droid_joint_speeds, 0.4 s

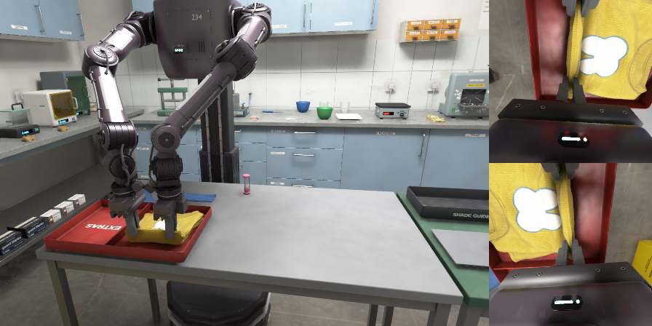R joints 69 0 -127 44 -48 12 51, 513 -53 44, -4 5 -100, 100 7 -4, 7. L joints 70 4 -126 50 -46 8 60, 505 62 43, -3 -6 -100, -100 -7 3, 8. Torso joints 931. Base. Camera 1191 463 509, -92 -24 -32, -25 97 -2

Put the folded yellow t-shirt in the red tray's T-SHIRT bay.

[-0.03, -0.04, -0.02, -0.09, 0.01, 0.04, -0.02, 0.95, -0.03, -0.06, -0.02, -0.13, -0.02, 0.08, -0.03, 0.95, 0.000, 0.000, 0.000, 0.000]
